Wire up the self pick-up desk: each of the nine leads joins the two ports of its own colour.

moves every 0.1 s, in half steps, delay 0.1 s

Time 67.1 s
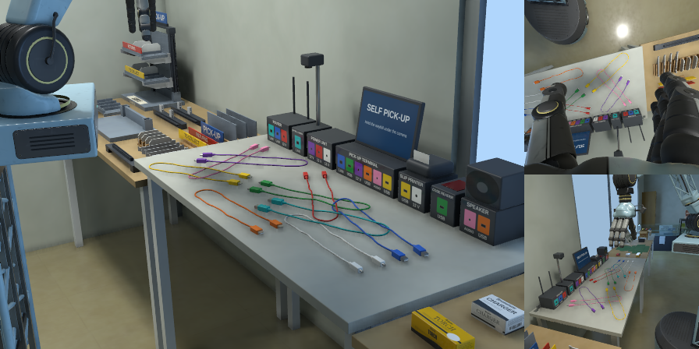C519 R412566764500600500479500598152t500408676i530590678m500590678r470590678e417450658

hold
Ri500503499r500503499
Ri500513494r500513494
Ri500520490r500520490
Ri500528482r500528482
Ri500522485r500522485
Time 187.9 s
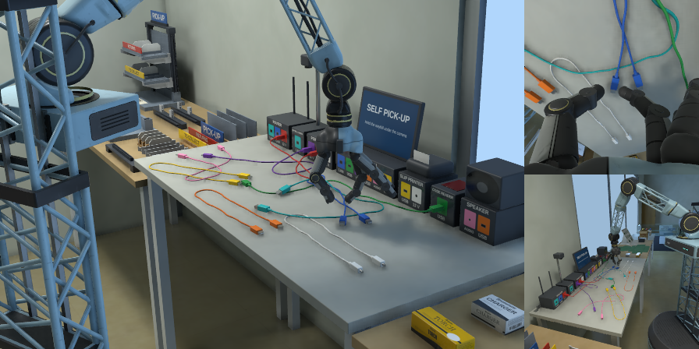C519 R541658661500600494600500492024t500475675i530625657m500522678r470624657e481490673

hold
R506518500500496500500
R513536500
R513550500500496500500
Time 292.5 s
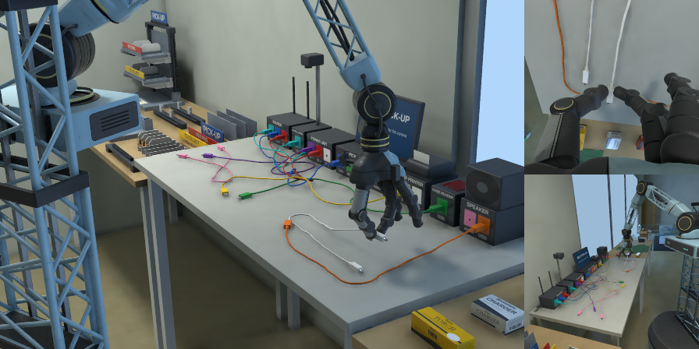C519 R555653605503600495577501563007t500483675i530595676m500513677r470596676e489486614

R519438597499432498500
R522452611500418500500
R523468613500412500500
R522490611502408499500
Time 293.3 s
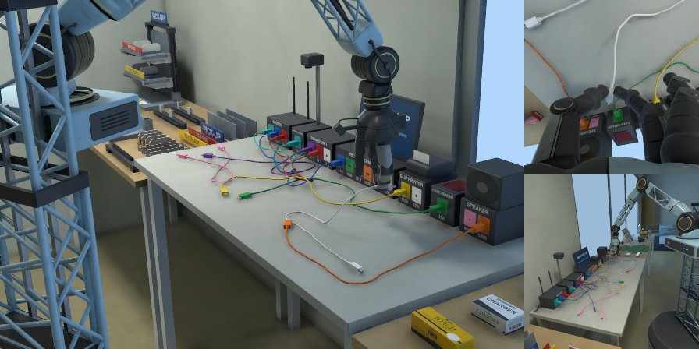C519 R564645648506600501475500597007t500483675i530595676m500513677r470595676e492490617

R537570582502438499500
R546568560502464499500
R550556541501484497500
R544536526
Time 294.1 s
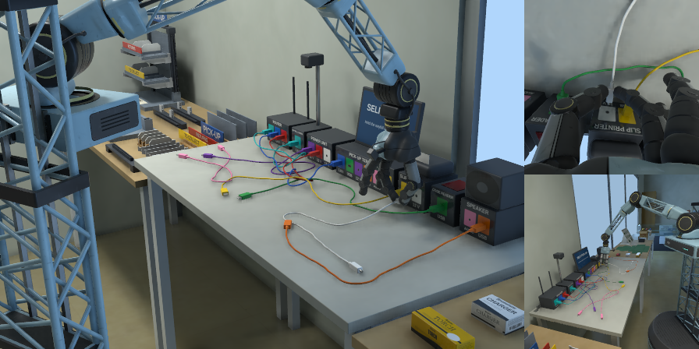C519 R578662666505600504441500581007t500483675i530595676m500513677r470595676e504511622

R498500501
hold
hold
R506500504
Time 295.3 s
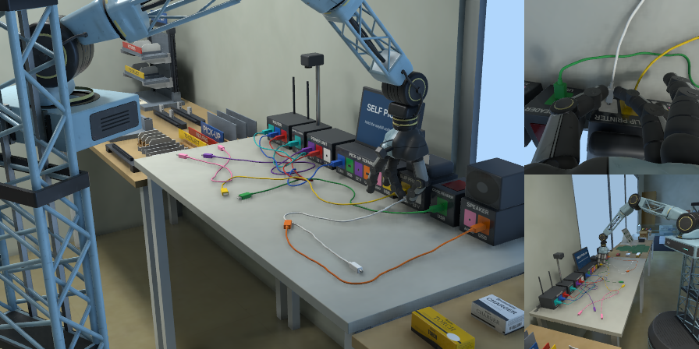C519 R584662669505600505440499580007t500483675i530595676m500513677r470595676e505516624

hold
hold
hold
R503500503t500524488i500502500m500464479r500501500
R505500507t500530484i500501500m500457472e501504497
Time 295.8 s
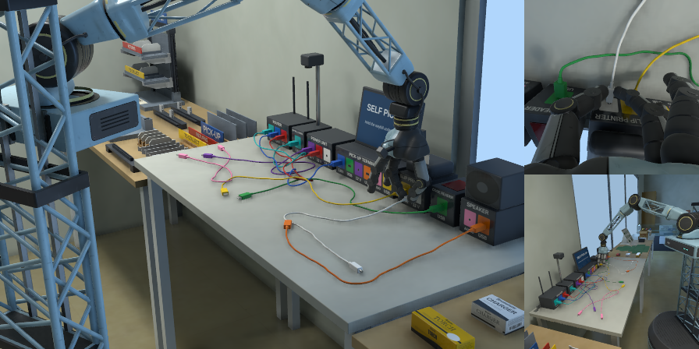C519 R584662670505600505440499580006t500483675i530595676m500513677r470596676e506516624

R509500507m500456471r500499500e502508499
R512500510t500530484i500499500e503510501
R515500511i500499500
R518498513
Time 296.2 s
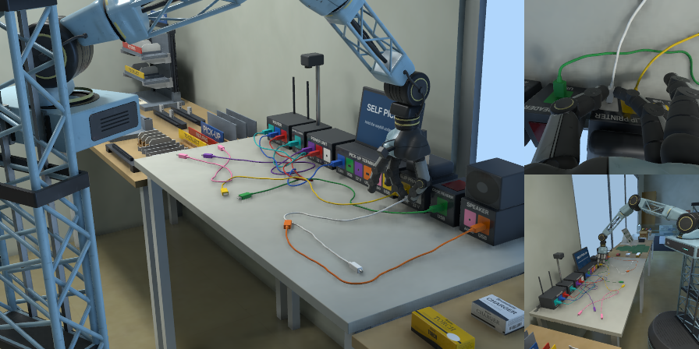C519 R585662670505600505441499580006t500483675i530595676m500513677r470595676e506518624

hold
R511500511501500497500
R507500508
R502500506
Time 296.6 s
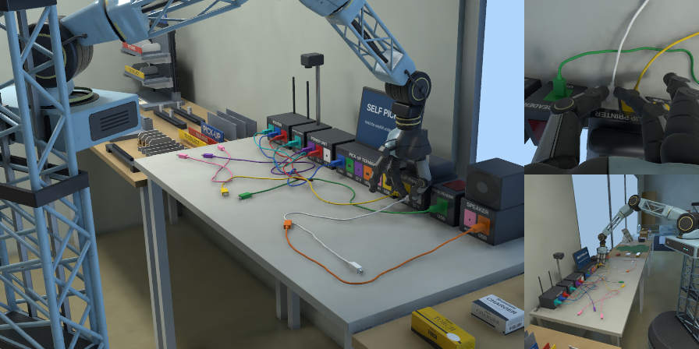C519 R585662670505600505440499580006t500484675i530595676m500513677r470595676e506518624

R499500503
R496500500
hold
R496500500
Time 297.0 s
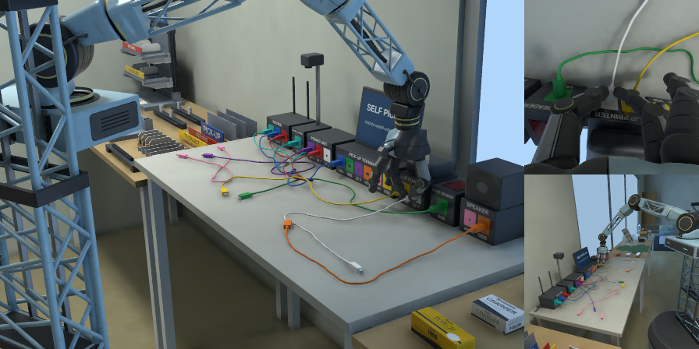C519 R585662670506600505440500580006t500483675i530595676m500513677r470595676e506517624

hold
hold
R500500500500500500500
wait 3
R498500501t500519491m500471485
R496500500t500503499m500494498
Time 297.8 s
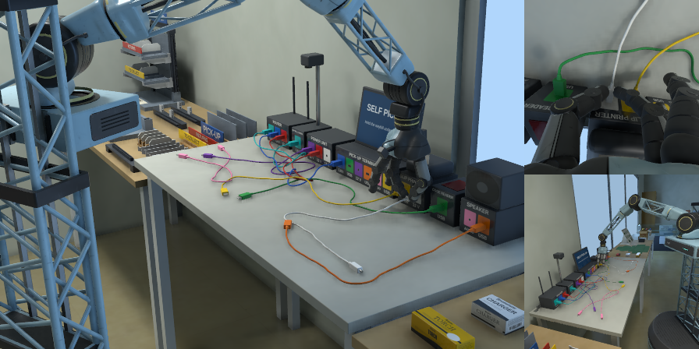C519 R585662670506600505440500580006t500484675i530595676m500513677r470595676e506517624

Rt500499500m500500501
Rm500501500
R497500499t500500499
Rt500500499m500500499
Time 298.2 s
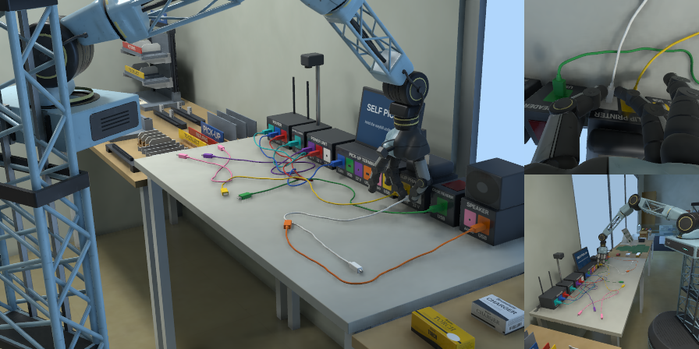C519 R585662670506600505440500580011t500481675i530595676m500515678r470595676e506516624

Rt500497499i500502499m500504499r500502499
Rt500496500
hold
Rt500499500i500503499r500503499
R495492498t500501500
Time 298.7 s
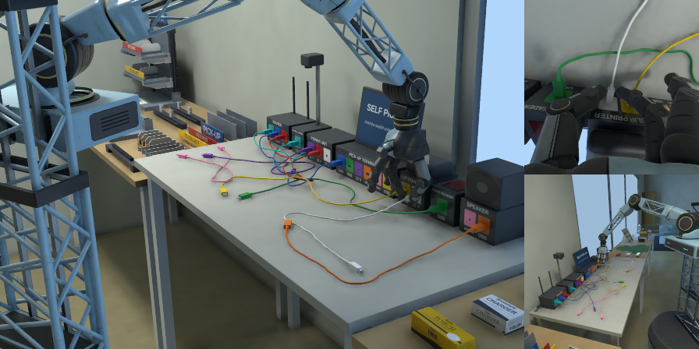C519 R584662670506600505440500580017t500478675i530596675m500518677r470596675e506516624

R486472492
R473450480500506500500i500508496m500501500r500508496
R456430463500520500500t500499501i500516490m500502501r500515491
R443428440499536503500i500516490r500516490
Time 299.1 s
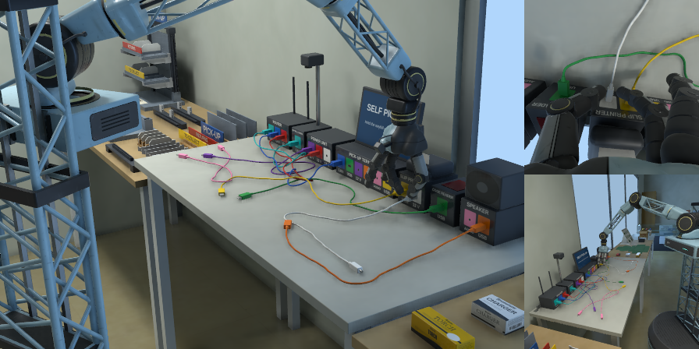C519 R581656668506600505443500582017t500479675i530602673m500519677r470602673e501506621

R438438414499550503500i500516489r500515489
R439456395499560503500i500512491r500511492
R439472384501570502500i500508493r500508494
R439482382501576502500i500505496r500505496
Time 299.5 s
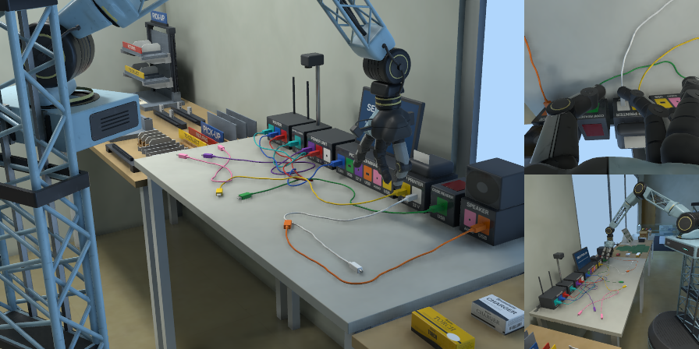C519 R569644650507600502476500597020t500477676i530621660m500520678r470620661e491488617

R438490380499578503500r500504497
R439496382499578503500
R439504382499578503500
R439512382499574503500
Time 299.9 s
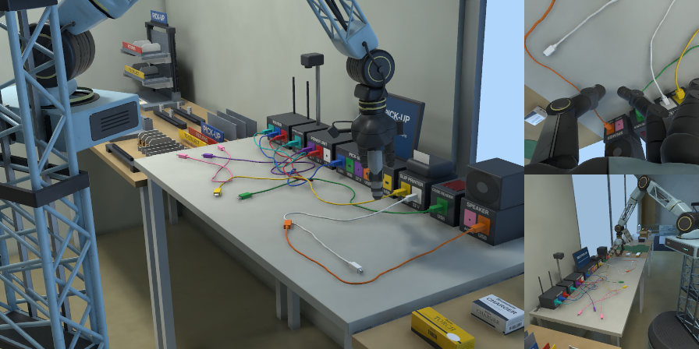C519 R556643626507600499530499595020t500477676i530625657m500520678r470625656e484479614

R439522384499568503500
R444534391499560503500
R452544407501550502500
R466552432501536502500
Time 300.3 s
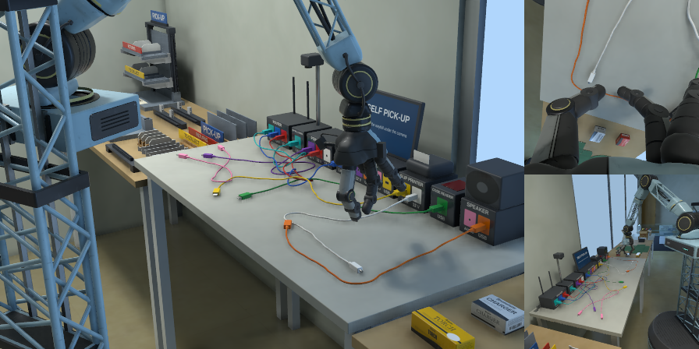C519 R544648603505600496570499571020t500477676i530625657m500520678r470625657e483479608

R479556461498520501500
R493546486498510501500
R497526499
R500506500
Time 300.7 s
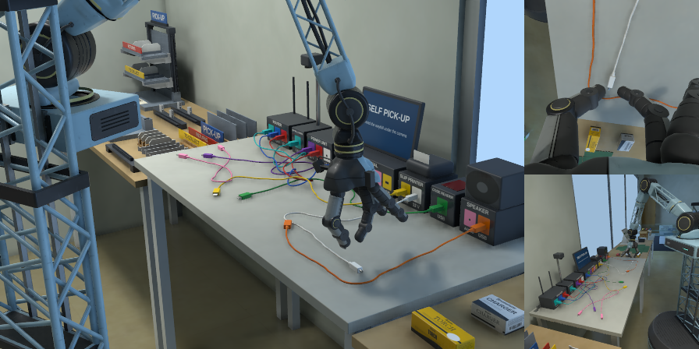C519 R540658596503600496580500560020t500477676i530625657m500520678r470625657e488485606

hold
hold
R501518504
R504536505500502500500
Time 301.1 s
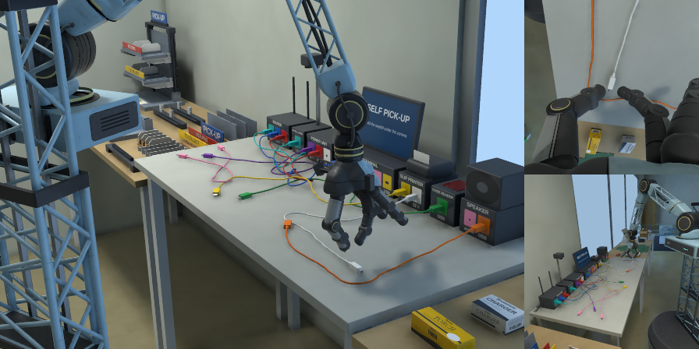C519 R540658596503600495580500561020t500477676i530625657m500520678r470625657e488486607

R504550505
R505548502499502498500
R500542500
R498530501
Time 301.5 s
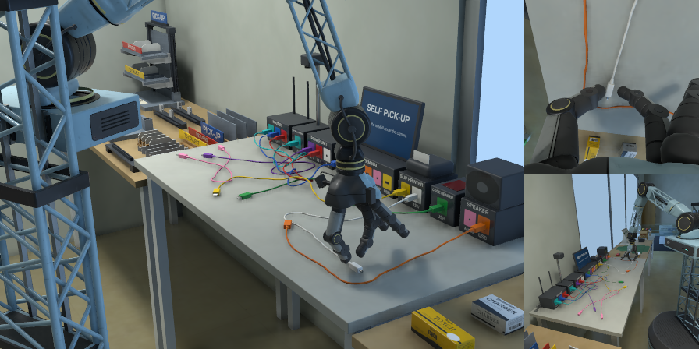C519 R541668596504600495580500559020t500477676i530625657m500520678r470625657e493493607

R498516501
R500506500
hold
Rt500499501
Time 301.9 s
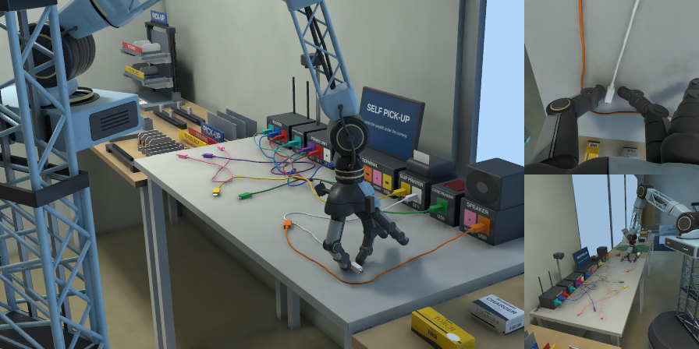C519 R541670596504600495580500559019t500478675i530625657m500520678r470625657e494495608

hold
Rm500501500
R502504499
Rt500498501
hold
R501504497
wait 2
Rt500501500m500498500
Rt500505500m500495500
hold
